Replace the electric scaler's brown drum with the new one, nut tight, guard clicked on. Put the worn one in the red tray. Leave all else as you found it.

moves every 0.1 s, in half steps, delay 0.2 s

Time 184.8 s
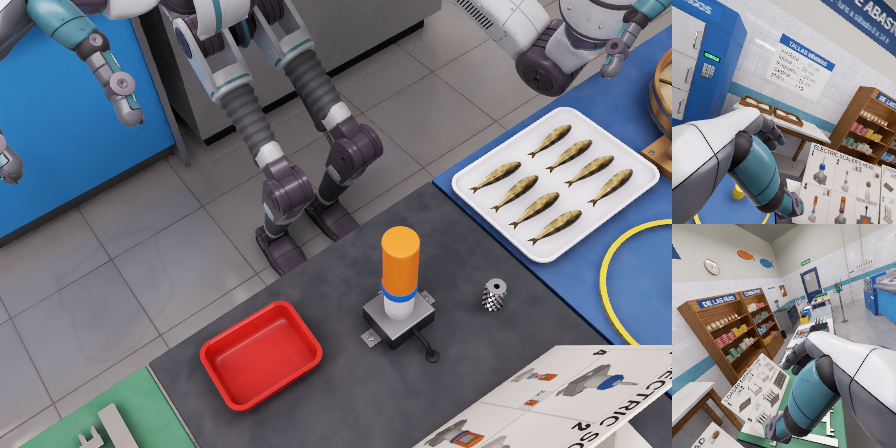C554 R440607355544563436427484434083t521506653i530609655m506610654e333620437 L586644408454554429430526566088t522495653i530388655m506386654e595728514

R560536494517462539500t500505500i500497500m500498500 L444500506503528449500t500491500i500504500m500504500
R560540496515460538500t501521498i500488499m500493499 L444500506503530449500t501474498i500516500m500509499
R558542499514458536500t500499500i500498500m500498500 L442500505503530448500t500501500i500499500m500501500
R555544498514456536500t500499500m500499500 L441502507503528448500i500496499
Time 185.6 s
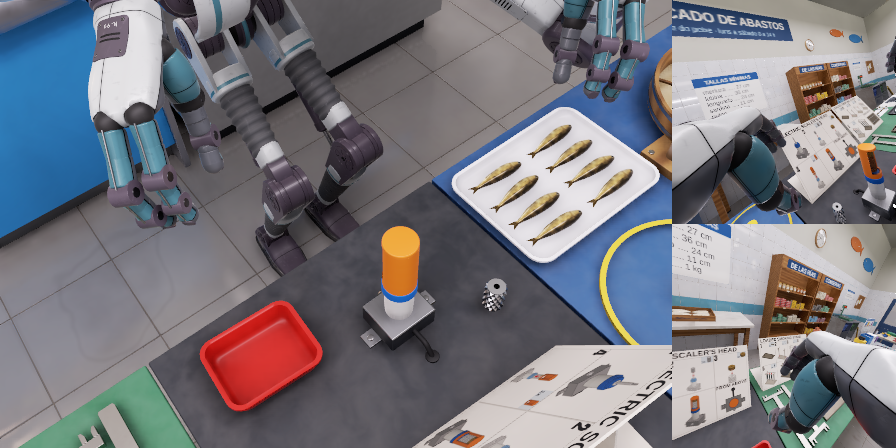C554 R462626355526593475488477403061t522517653i530598655m506599655e345605434 L564646411483583447493553585081t521492653i530391654m506391654e606711515

R539552498511450526500 L433506495505528450500
R534554496510448523500 L423508483504528452500
R530558495509446521500 L414510468503528454500
R523558492509446516500 L402514453503526454500
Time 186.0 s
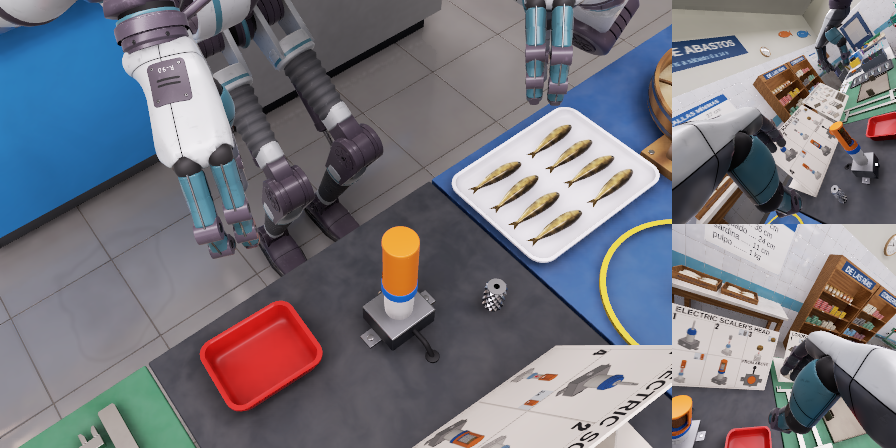C554 R470637355512599490526487404060t522518653i530598655m506598655e350605429 L552648411504587451528546584082t521493653i530391654m506391654e607701510

R519560490508448514500 L392518440502524456500
R513554490506452511500 L385520431504524457500
R508548490505460509500 L382520428503524458500
R505534493503470503500 L384520429502524458500
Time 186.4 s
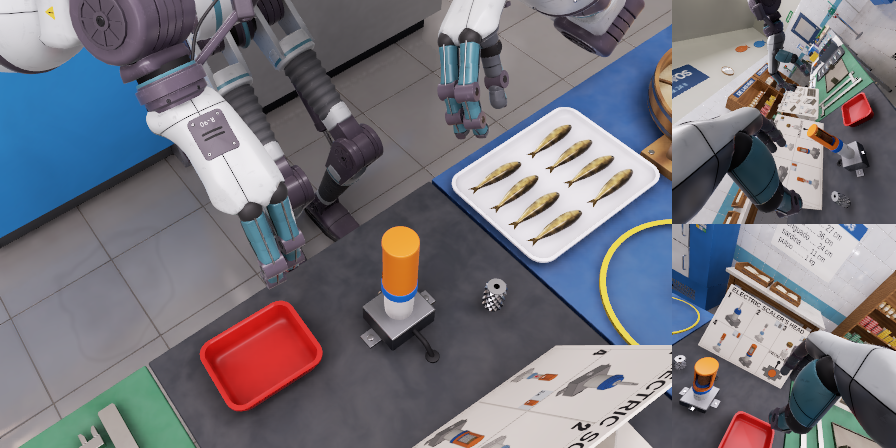C554 R474649354503600498559497420060t522518653i530598655m506598655e352610423 L531652399524584451555530578082t521493653i530391654m506391654e600690494

R503524497503480503500 L387520432501522460500
R501510498502488501500 L399518439501520464500
L415516447501518470500
L438512461500514478500
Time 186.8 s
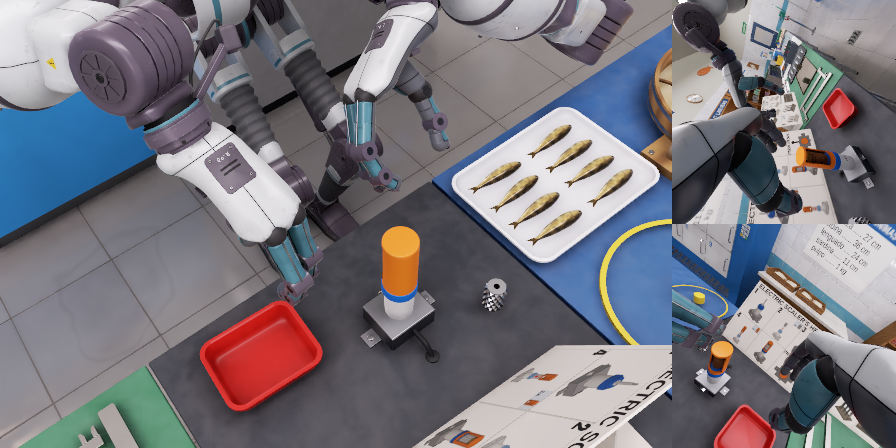C554 R474654353499600500572501430060t522518653i530598655m506598655e353613420 L509655385540576448572509569082t521493653i530391654m506391654e587679477

R502500501 L460506476499510487500
L479502487498506493500
hold
L498502499500500500500
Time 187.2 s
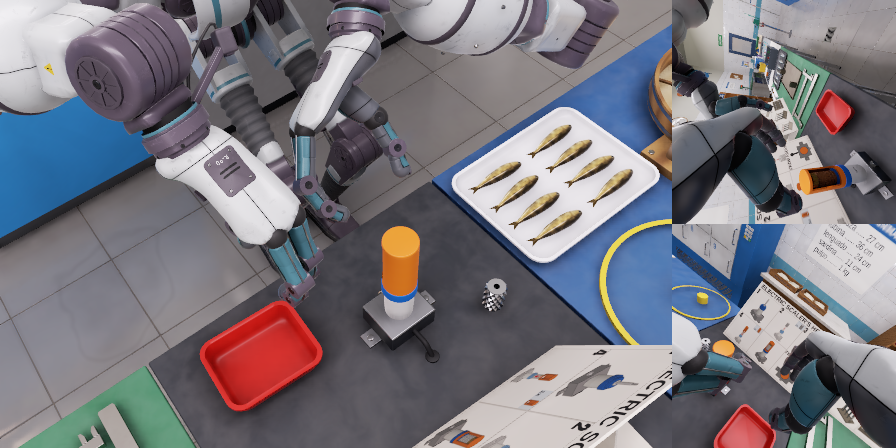C554 R475654353500600500572500431060t522518653i530598655m506598655e353613420 L500657379545570445578500563082t521493653i530391654m506391654e581674471

hold
L500500500
Le510484506
Le524458516
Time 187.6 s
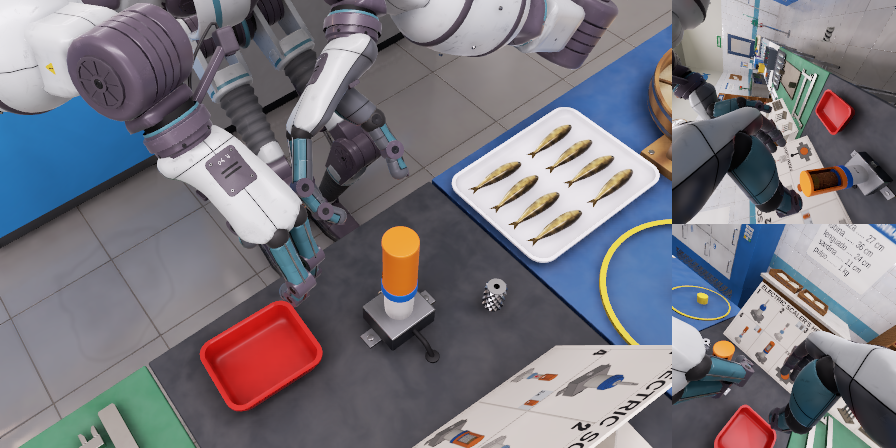C554 R475654353500600500572500431060t522518653i530598655m506598655e353613420 L500657379545571445578500563082t521493653i530391654m506391654e580674471

Le529440520
Le528434522
Le525430523
Le523430524
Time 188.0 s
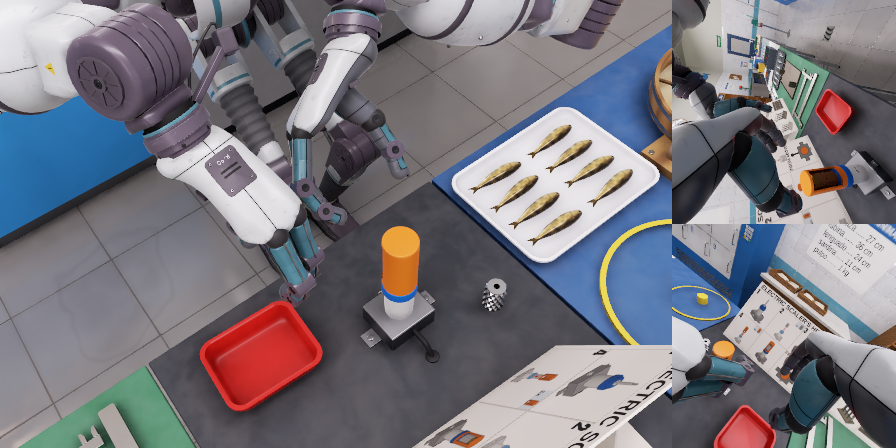C554 R475654353500600500572500431060t522518653i530598655m506598655e353614420 L500657379545570445577499563082t521493653i530391654m506391654e585664474

Le520430525
Le514454518
hold
hold
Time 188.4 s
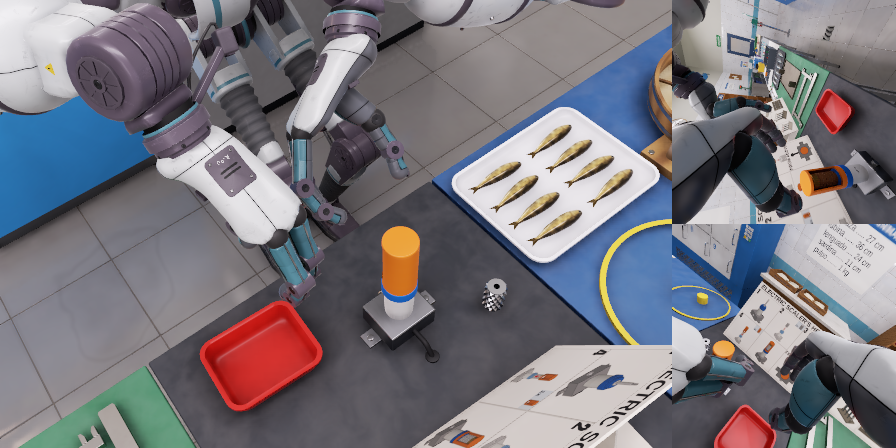C554 R475654353500600500572500431060t522518653i530598655m506598655e353614420 L500657379545570445577500563082t521493653i530391654m506391654e589650479

hold
L503508497t500497500i500505500m500503500
L509516495500498500500t500495500i500506500m500505500
L516532487500494500500i500506500m500505500
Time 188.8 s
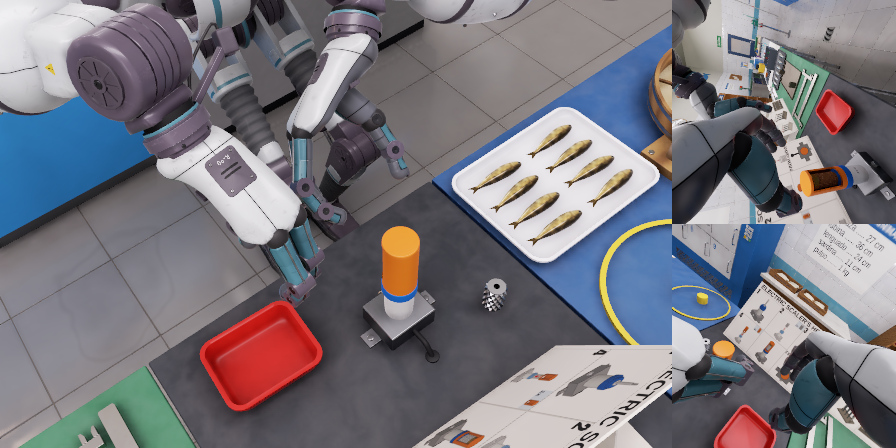C554 R475654353500600500572500431060t522518653i530598655m506598655e353614420 L500658379545571445578500563079t521492653i530393654m506392654e589650479

L522544483500492500500t500496500i500506500m500505500
L525554480500492500500t500496500i500506500m500505500e509524506
L526556478500492500500t500496500i500505500m500505500
L526554478500492500500t500496500i500505500m500505500
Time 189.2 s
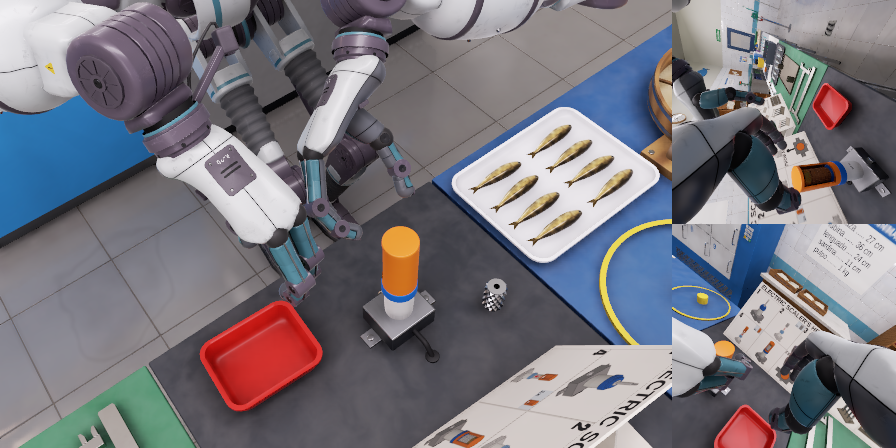C554 R475654353500600500572500431060t522518653i530598655m506598655e353614420 L505667375548571448574500567066t521487653i530401654m506399655e590655480

L523550481500494500500t500496500i500505500m500505500
L518538486500496500500t500496500m500505500
L512524492500496500500t500496500i500504500m500505500
L506512496t500496500i500504500m500505500
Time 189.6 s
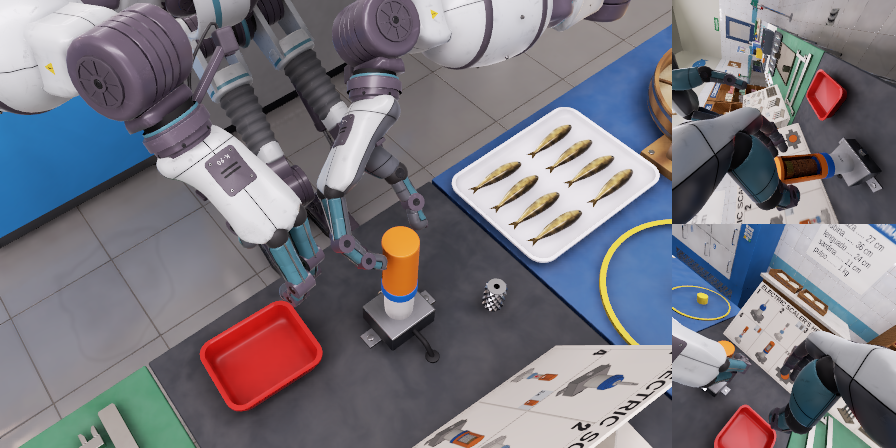C554 R475654353500600500572500431060t522518653i530598655m506598655e353613420 L509676372550571450571500570057t521483653i530406654m506404654e591661480

Lt500496500i500504500m500505500
Lt500496500i500499500m500505500
Lt500495500m500501500
Lt500495500m500499500
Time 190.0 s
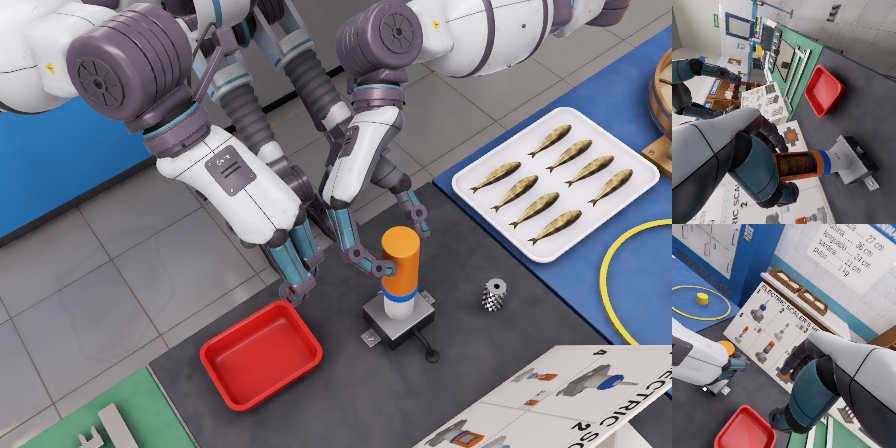C554 R475654353500600500572500430060t522518653i530598655m506598655e353613420 L510677371550571450571500571049t522478653i530409654m506409655e591662480

Lt500495500
Lt500495500
Lt500496500
Lt500496500
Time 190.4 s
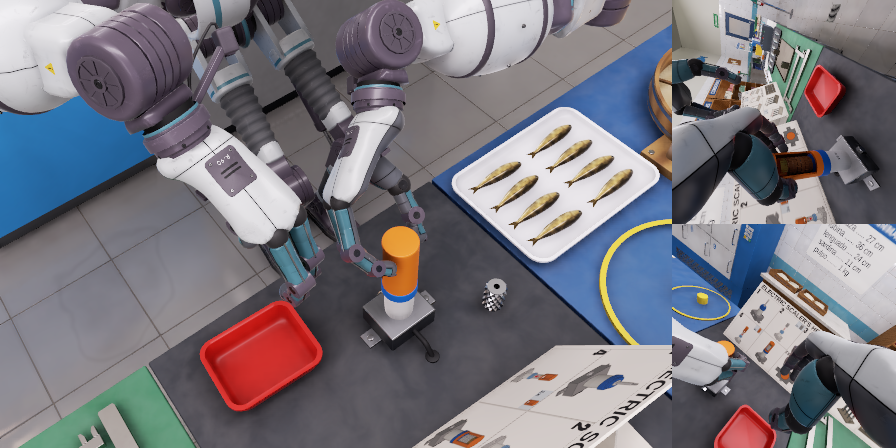C554 R475654353500600500572500431060t522518653i530598655m506598655e353613420 L510677371550571450571500571044t522471653i530407654m506408655e591662480

Lt500495499i500503500m500503499
Lt501482495i500512498m500508498
Lt503470491i500519496m500512497
L498496499t503467489i500520495m500512496
L498492499t503467489i500521495m500513496
L498480499t503467489
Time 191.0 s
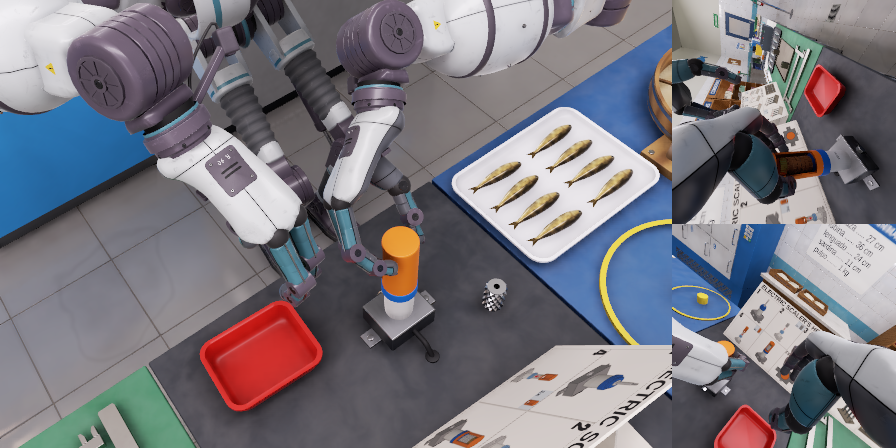C554 R475654353500600500572500431060t522518653i530598655m506598655e353613420 L510677371550571450571500571039t522469653i530410654m506410654e591662480

L498466499
L497452501
L499448502e496466499
L500442500e494460498
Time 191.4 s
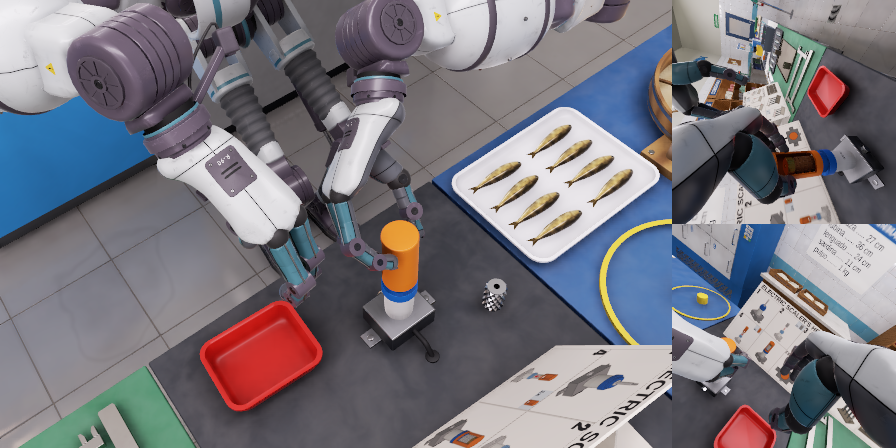C554 R475654353500600500572500430060t522518653i530598655m506598655e353613420 L510671371550571450571500571038t522468653i531410654m505410654e591659479

L503438499e493462497
L500438500e496464500
L500444500
L500458500
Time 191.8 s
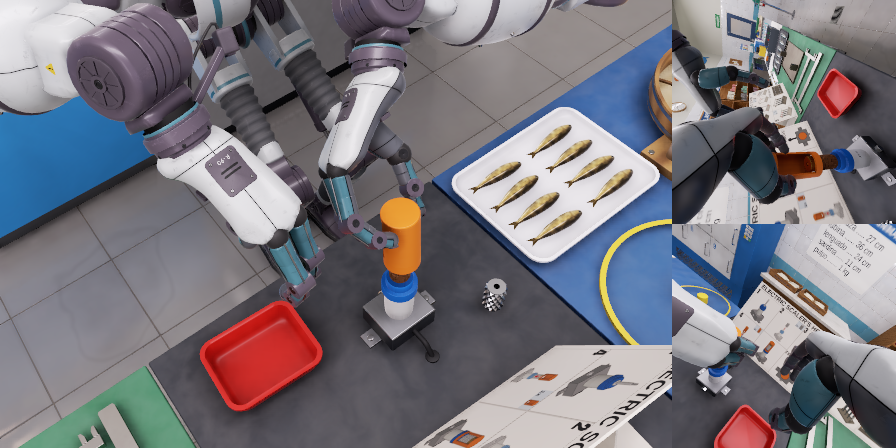C554 R475654353500600500572500431060t522518653i530598655m506598655e353614420 L510659371550571450571500571038t522468653i531410654m505410654e589651479

L500474500
L500488500
L500496500498500499500
hold
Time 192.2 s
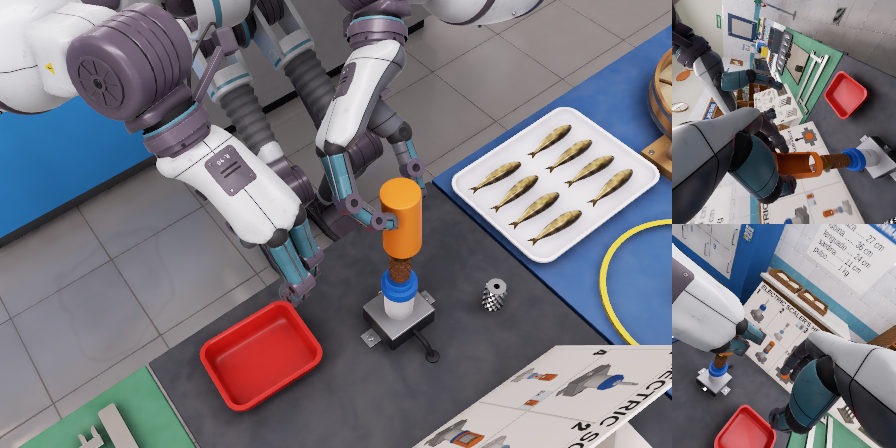C554 R475654353500600500572500431060t522518653i530598655m506598655e353614420 L510653371550571450571500571038t522468653i531410654m505410654e588647479

hold
L501494513
R502500501 L504488527502500501500
R514502508 L506488550
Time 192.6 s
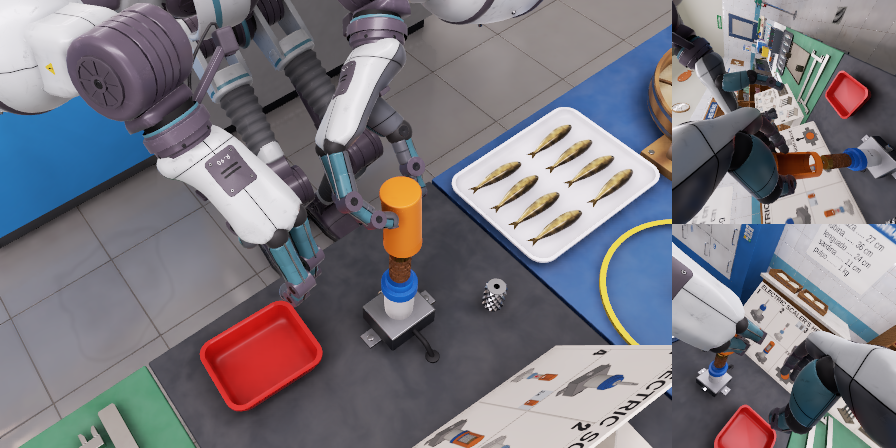C554 R475654353500600500572500431060t522518653i530598655m506598655e353614420 L510653372550571450571500571038t522468653i531410654m505410654e589647479

R534506518500502500500 L507498563501500503500
R561514530500504500500 L507526565503500503500
R585520542499504502500 L509556559e533528530
R598524547499504502500 L506582552504500501500e533538530
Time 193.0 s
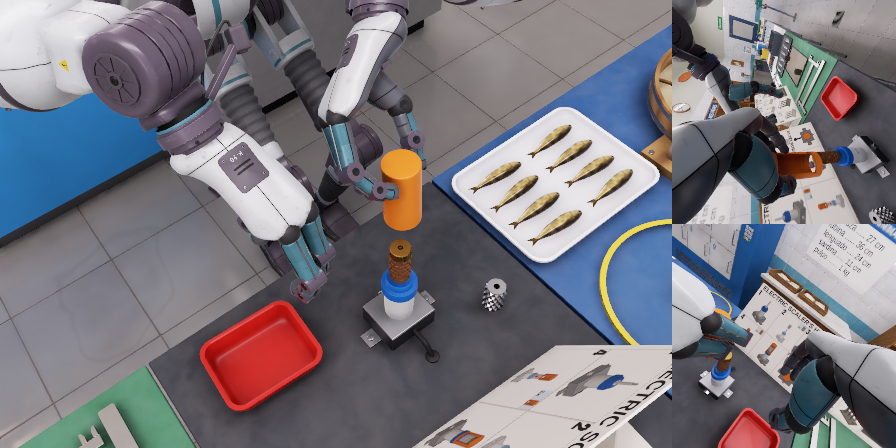C554 R481655356500600500571500429060t522518653i530598655m506598655e357609420 L511653383549571450571500571038t522468653i531410654m505410654e594648484

R601524548500506500500 L507592548503500503500
R599522548499506497500 L505594547
R591522547499504497500 L504594549504500501500
R572516537 L504592549506500502500
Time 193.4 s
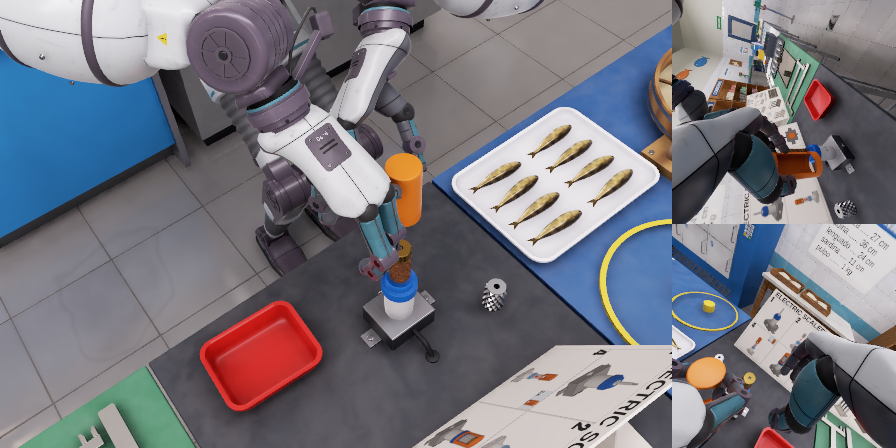C554 R501660366499600500568501427060t522518653i530598655m506598655e373596418 L512671394548573451571501571038t522468653i531410654m505410654e601658491

R546510525501502498500 L503594546e522554530
R522504511 L503590542503498503500e521552530
L501584537t501468490i498521495m502513497e519552529
R500500500 L501574526502500501500e511548521
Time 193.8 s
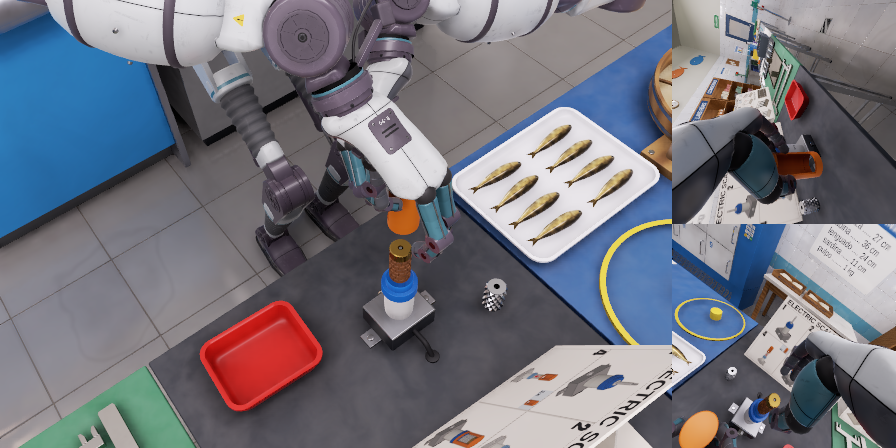C554 R512663371500600500567500426060t522518653i530598655m506598655e383590417 L513690404547575453571500571038t522468653i531410654m505410654e606670497

L500560515e505538515
L502544505502500501500e505528510
L500528500
L498516499
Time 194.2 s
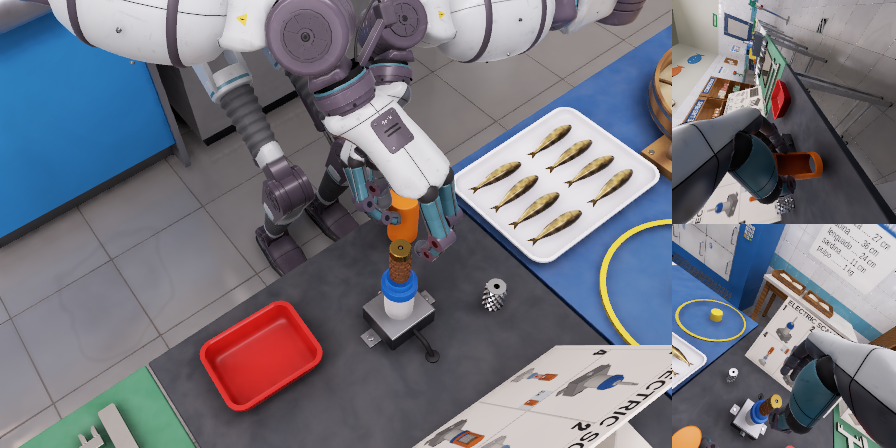C554 R512663371500600500567500426060t522518653i530598655m506598655e383591417 L514703407547575454570500571038t521469653i529410654m506410655e607678500

L497510501
hold
hold
hold
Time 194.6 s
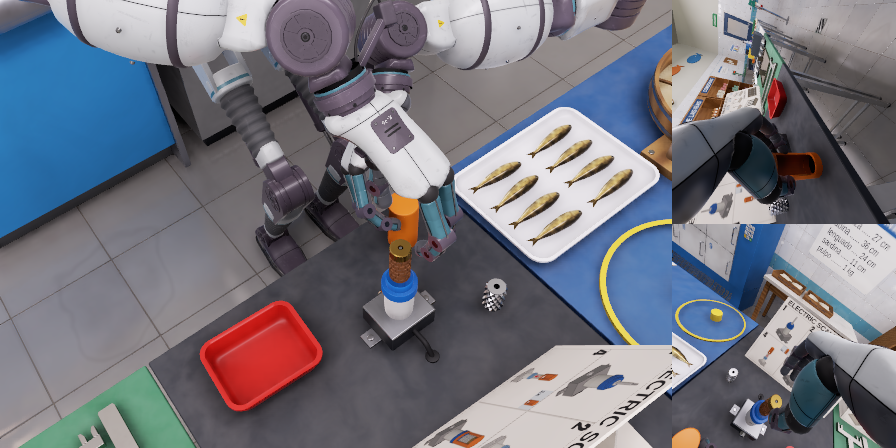C554 R512663371500600500567500426060t522518653i530598655m506598655e383591417 L513705407546575454570500571038t521469653i529411654m506410655e607680501

R499506497t500504500i500496500m500496500 L501502498t502483496i500510498m500507498
R497512497t500505500i500495500m500495500 Lt501500500i500501500m500501500
R497522497i500494500m500495500 Lt500501500i500499500m500499500
R495528496t500504500i500494500m500495500 L500500500
R495532496t500504500i500494500m500495500 Lt500499500i500499500m500499500
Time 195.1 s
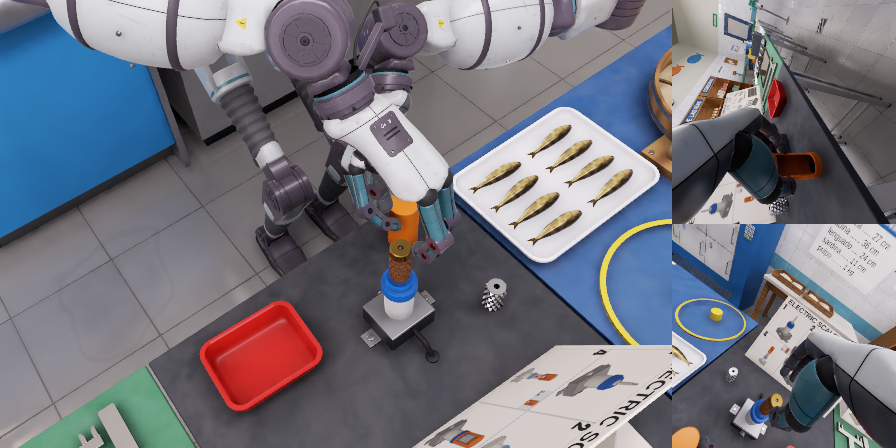C554 R512665371500600500567500426052t522522653i530593655m506594654e383591417 L513705407546576454571500571041t521471653i529410654m506409655e607680501

R495532496i500494500m500495500 Lt500500499i500499500m500499500
R495532496t500504500i500494500m500495500 L497494501t500504500i500495500m500495500
R495530496t500504500i500494500m500495500 L496488505t500511500i500490500m500491499
R497524497i500494500m500495500 L493476508t500514500i500488500m500490499
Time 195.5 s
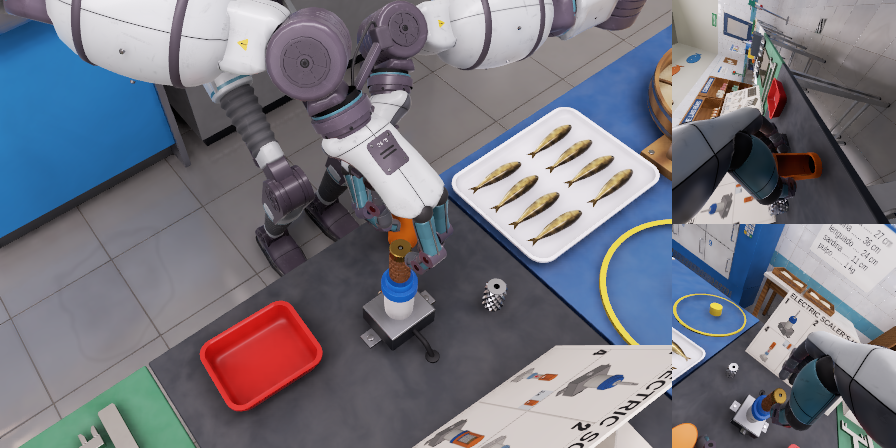C554 R511672370500600500567500426041t522525653i530586655m506588654e382593415 L513704407546576454570500571045t521472653i529407654m506407655e607680500

R497518497t499504500i500494500m500495500 L489466511t500510500i500493500m500495500
Rt499504500i500494500m500495500 L487458512t501504500i500498500m500499500
Rt500504500i500494500m500495500 L486458514i500502500
Rt500505500i500493500m500495500 L491456512i500503500m500501500
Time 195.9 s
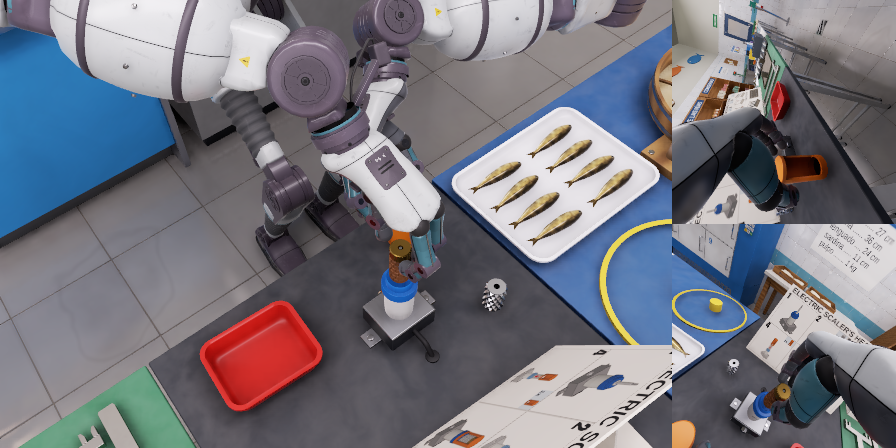C554 R510676370500600500567500426030t521530653i530579655m506582655e382594414 L511698409546576454571500571067t521485653i530397654m506399654e606676499

Rt500505500i500499499m500495500 L498454510499500497500e500462496
Rt500505500i500499499m500495500 L509448506497500497500e507456505
Rt500505500m500495500 L518442503497500497500
R499500502t500499500m500495500 L525438501497500497500
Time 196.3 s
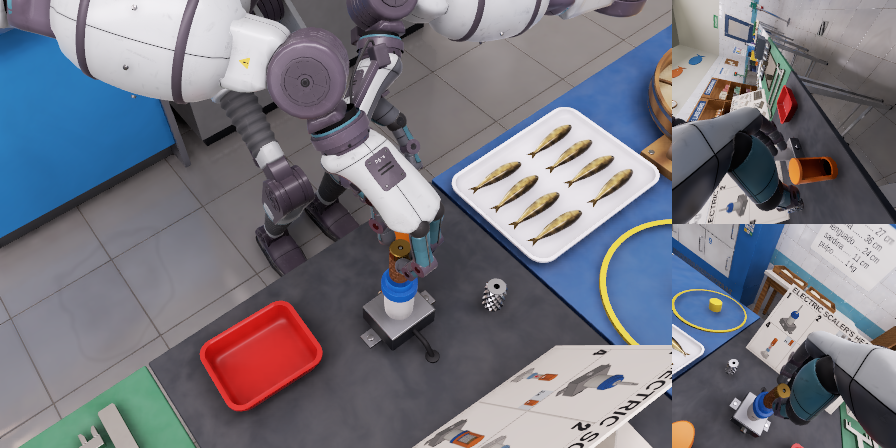C554 R510675370500600500567500426021t521535653i530577655m506576655e382594414 L511689411547574453571500571065t522485653i529400654m506399654e606669498

R499500502500496500500t500508498i500493498m500497499 L530440501497500497500
R499500502499472502500t502525492i500482494m500492496 L530442499497500497500
R497502501499444502500t505541483i499472488m501487493 L527446498497500497500
R497500501500430500500t506542481i499471487m501486492 L520456499497500497500
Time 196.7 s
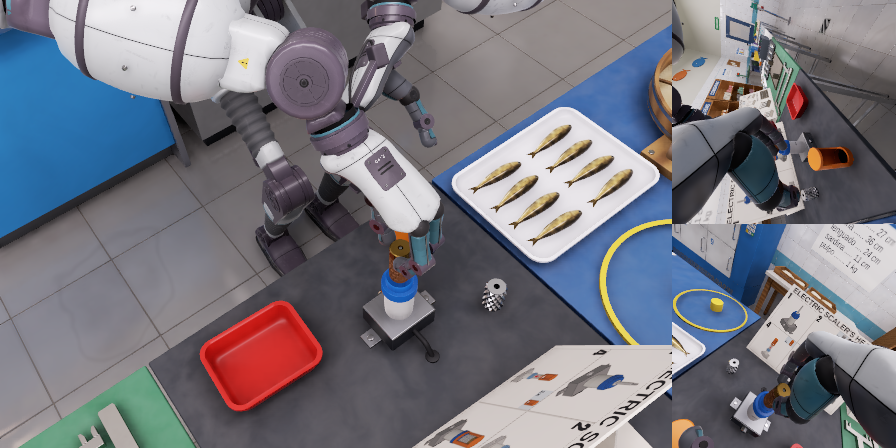C554 R510676370499600500576500435016t521538653i530576655m506573655e381596414 L517675411549572451571500571065t522485653i529400654m506399654e609662501

R497500503501428498500t505539483i499472488m501487493 L513472499
R497500503503426499500t505542481i500468486m501486493 L506486500
R497500503502426501500
R495500502502426501500
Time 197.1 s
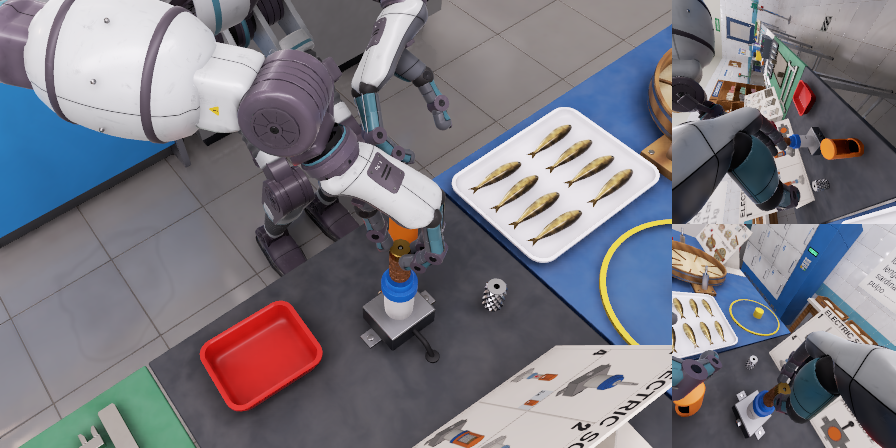C554 R510675370500600499597500475015t521540652i529577655m506573654e375611406 L520670411550571450571500571065t522485653i529400654m506399654e610659503

R494500504502426501500
R494502504502426501500
R494502504502426501500
R494502504503426503500
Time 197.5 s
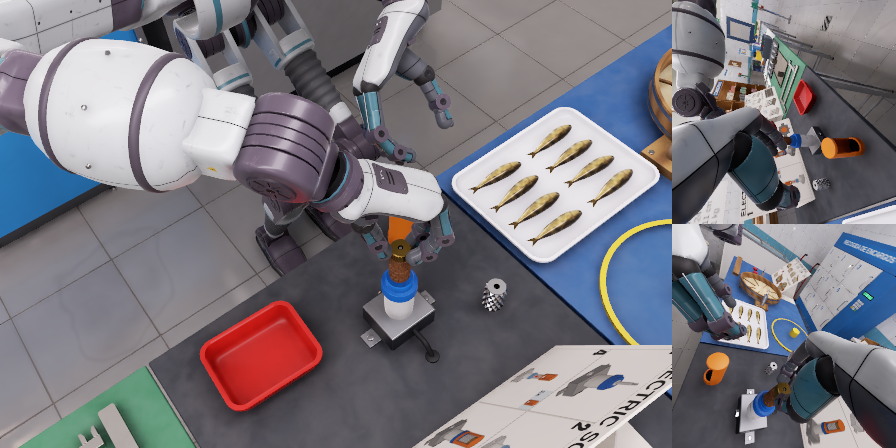C554 R510675370501600499596500527015t520540652i531577655m506574654e380622399 L520669411550571450571500571065t522485653i529400654m506399654e610658503

R494500504503430503500t508541481m501483492
R494500504501454503500
hold
hold
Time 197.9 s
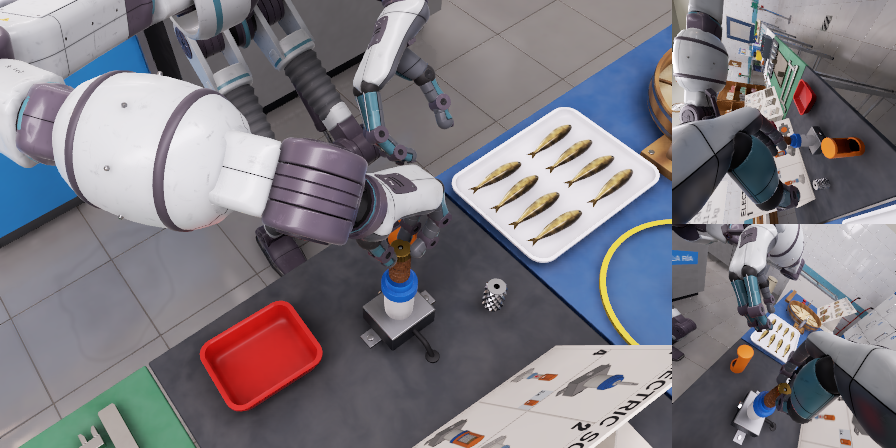C554 R510675369502600500575499566015t519540652i531576655m506575655e390625394 L520670411550571450571500571065t522485653i529400654m506399654e610658503

hold
Rt510542481
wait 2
L497498503
Rt511542481
hold
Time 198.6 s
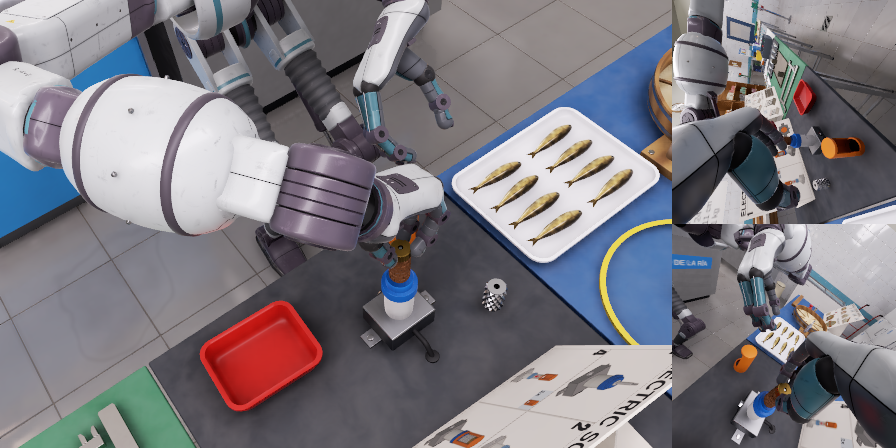C554 R510675370501600500574499567015t519540652i531576655m506575655e391625394 L520670411550571450571500571065t522485653i529400654m506399654e610658503

hold
R497502507497500507500t505522492i499484494m500491496
R503504508491500512500t499500500i500499500m500499500
R511508511487500516500i500501500m500501500 L497498501
R517510511484502519500t500501500
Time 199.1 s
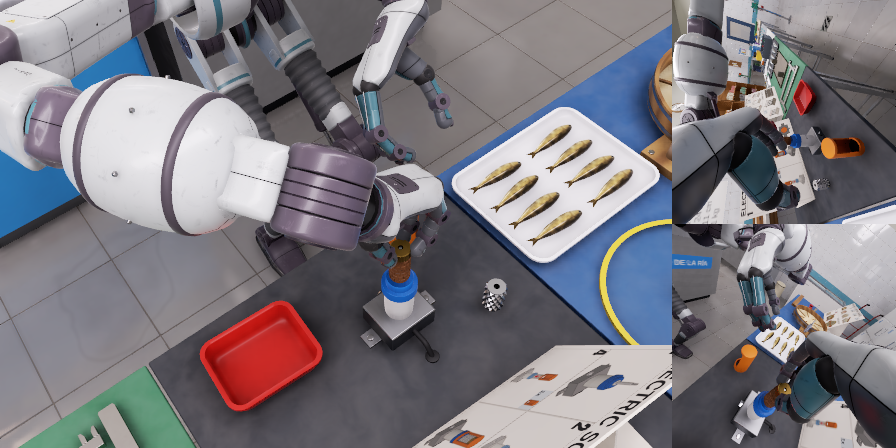C554 R510675370499600499574502567016t519539652i531576655m506575654e393623394 L519669411550571450571500571065t522485653i529400654m506399654e610658503

R519510507486502518500t501502499i500502500m500502500
R521506506488500515500t501503499i500502500m500502500
R532504500493502508500t501502498i500505500m500506500
R544500498497506503500t502500499i500508500m500509500
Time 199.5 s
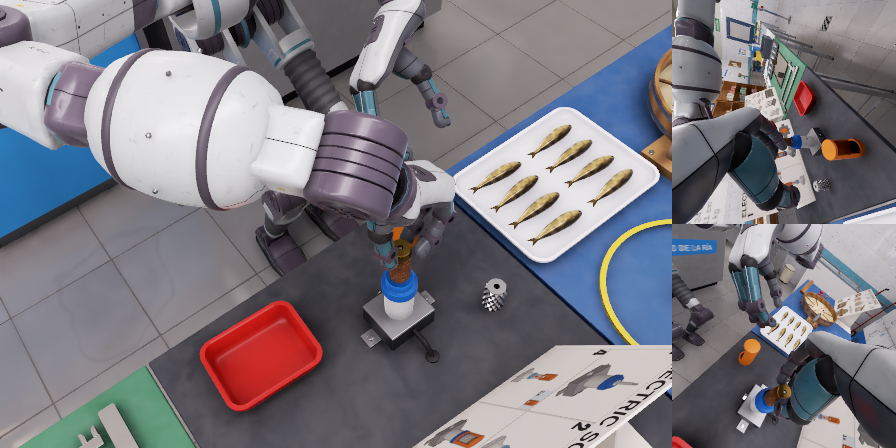C554 R512677370488599489574516566024t518532654i531577655m506576655e399618395 L519669411550571450571500571065t522485653i529400654m506399654e610658503

R548500508499508502500t503498499i499510500m500511500
R542498523499508502500t504496499i499510500m500510500
R524498537500508500500t504495500i499506500
R501498541500508500500t503496500
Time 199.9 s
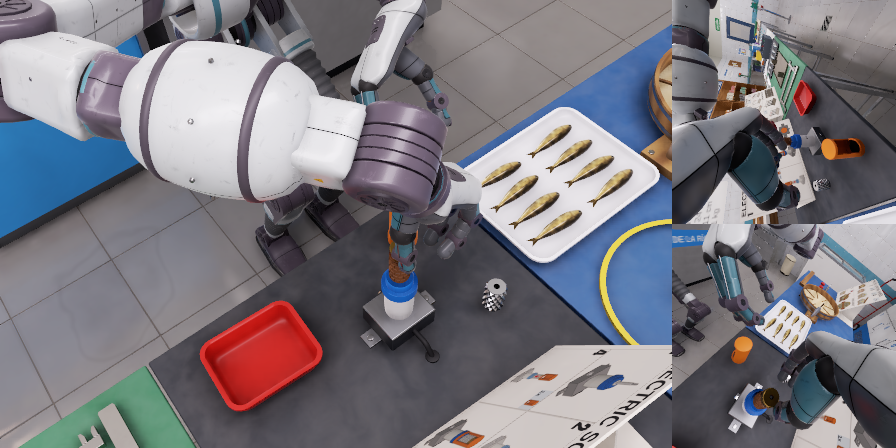C554 R520677371485598487575520563037t520528653i530586655m506586655e407615394 L519669411550571450571500571065t522485653i529400654m506399654e610658503

R478500534500510500500
R462500521500510500500t506497501
R453502499500510500500t507494502
R457502479500508500500t505491502
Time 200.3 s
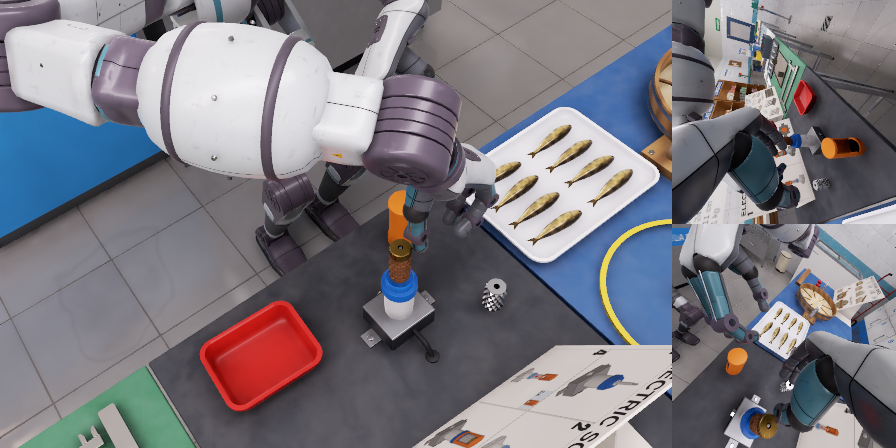C554 R519677379484598488579520558039t520531651i530591655m506591655e402613396 L520669412550571450571500571065t522485653i529400654m506399654e610658503

R473504459502510501500t502487502
R494502450502508501500t497489502
R519502456500508500500t495494501
R537500472500508500500t495499500
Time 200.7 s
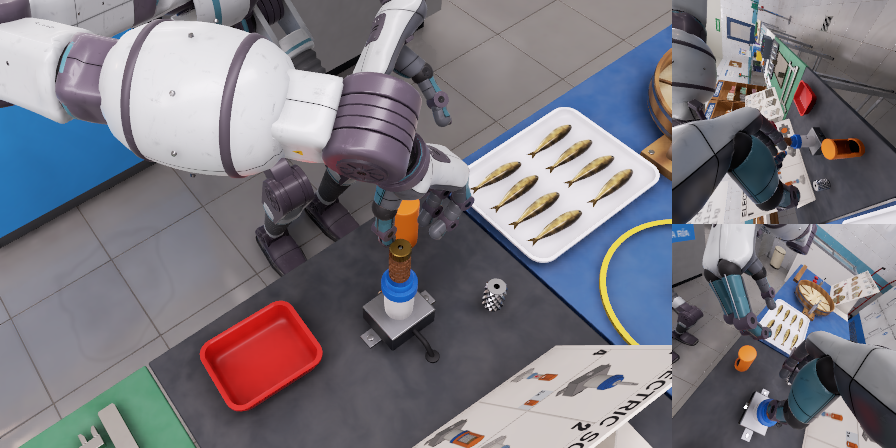C554 R513677372483598489582520554049t527521654i530591655m506591655e398615396 L519669411550571450571500570065t522485653i529400654m506399654e610658503

R543500495500508500500t497505499
R539500515500508500500t498506499
R524498531498508499500t499507499
R508498540498508499500t502508499
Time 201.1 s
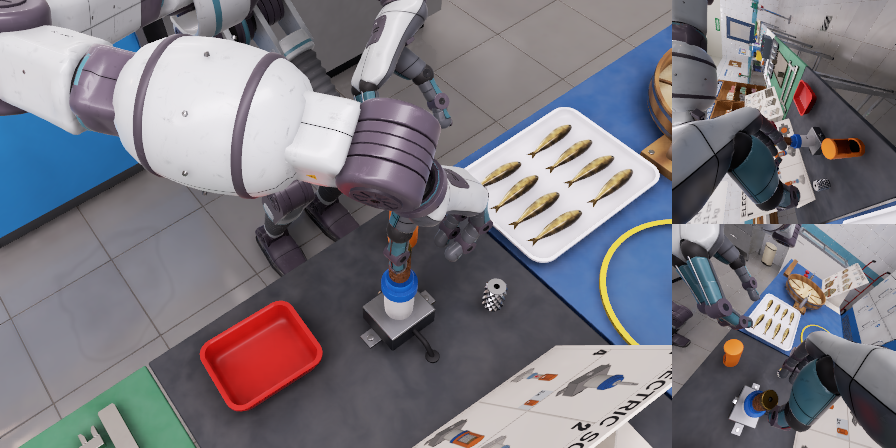C554 R520677369483598491584519550051t521519654i530591655m506591655e405614395 L519669411550571450571500571065t522485653i529400654m506399654e610658503

R486498540498508499500t504507500
R467500530500508500500t507504500
R456500508500508500500t507499501
R456502485500508500500t505495501
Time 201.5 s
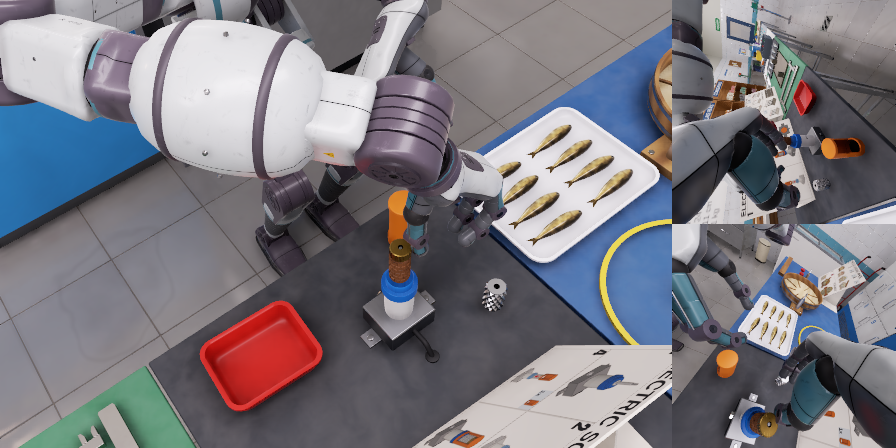C554 R522677376482598490587520546039t518531652i530591655m506591655e401612397 L520669411550571450571500571065t522485653i529400654m506399654e610658503

R468502466500510500500t502491502
R484502453500510500500t497488502
R508502452500508500500t493488502
R529504460500506500500t489491501
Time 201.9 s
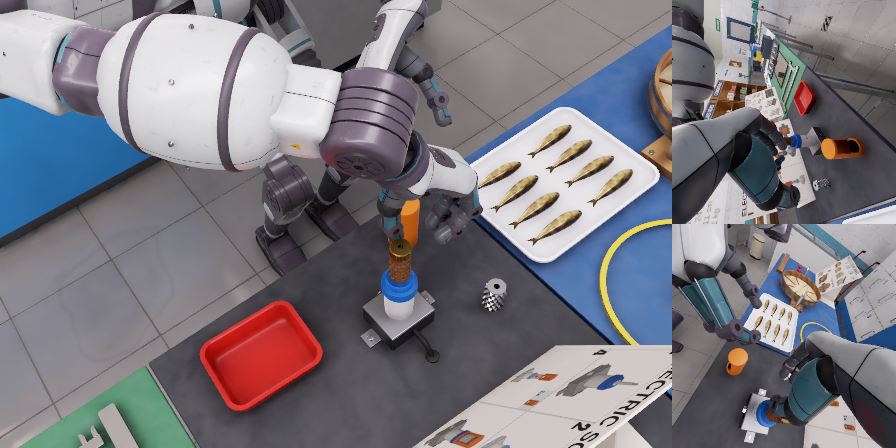C554 R514676374482598492589520540038t531532653i530591655m506591655e396613398 L519669412550571450571500571065t522485653i529400654m506399654e610658503

R543502483500506500500t490498500
R545500505500508500500t493502499
R530498527500508500500t498504499
R512498539500508500500t501505499
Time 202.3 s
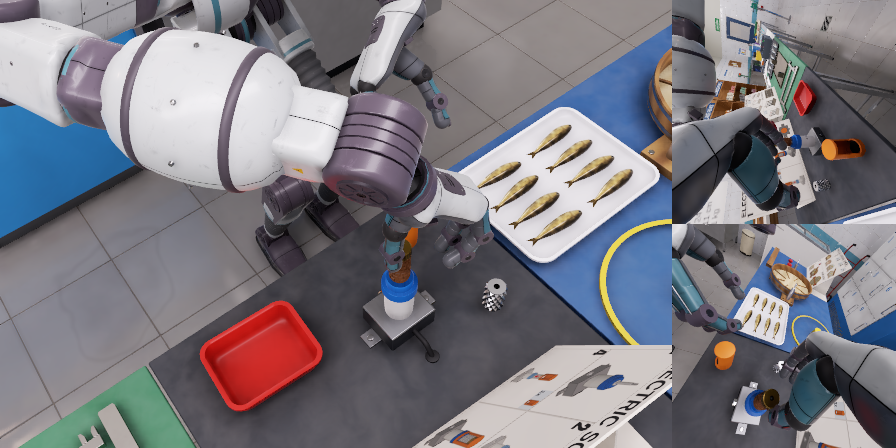C554 R521677368481598493592520535051t519519654i530591655m506591655e403612397 L519669411550571450571500571065t522485653i529400654m506399654e610658503

R491500539498508499500t505505500
R472500532500508500500t508503500
R457500515500508500500t511499501
R453500494500508500500t509493502
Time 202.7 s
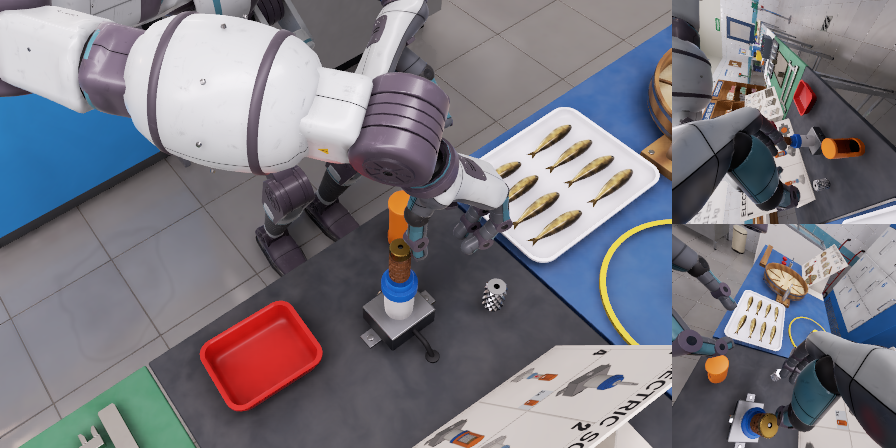C554 R522677375481598494593520530038t516532652i530591655m506591655e401609398 L520669411550571450571500571065t522485653i529400654m506399654e610658503

R460502469501508498500t505489502
R475504454501508498500t499488502
R502504451500508500500t496490501
R525502458499508502500t493495500
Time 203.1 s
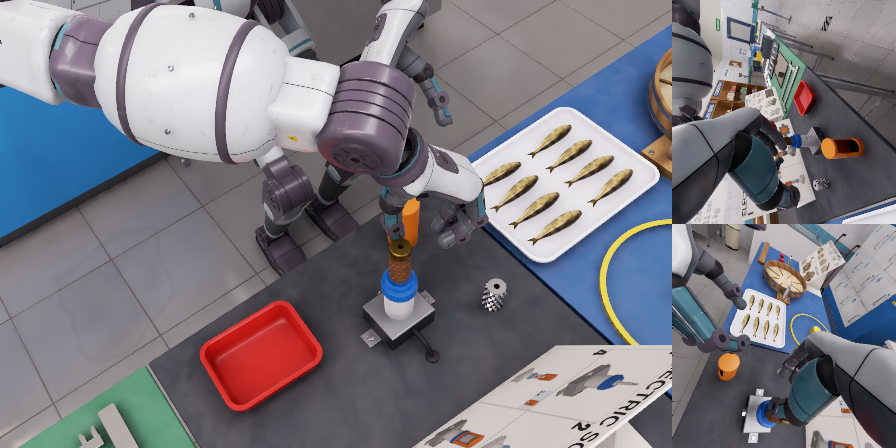C554 R515676373481598495595519526043t529528653i530591655m506591655e395611399 L519669412550571450571500571065t522485653i529400654m506399654e610658503

R540500479499508502500t494499500
R543500500500508500500t495503499
R534498522500506500500t497504499
R520498536498506499500t500507499
